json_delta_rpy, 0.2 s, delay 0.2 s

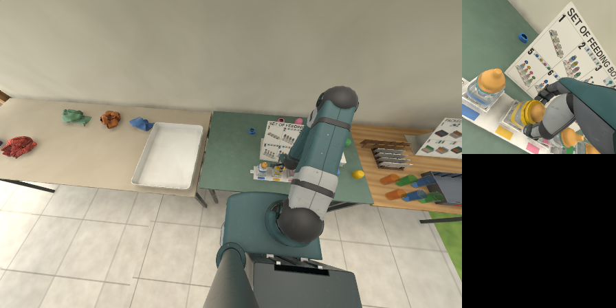R 419 -104 131, -18 -7 -98, 98 -14 -17, 52, tips 14 14 124, 24 80 125, 7 80 125. Base. Camera 4 178 1037, 46 4 -88, 9 -100 0

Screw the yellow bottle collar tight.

{"arm": {"position": {"x": -1.6, "y": -1.0, "z": -0.7}, "rotation": {"roll": 9.8, "pitch": -6.1, "yaw": -20.8}, "grip": 0.38}}
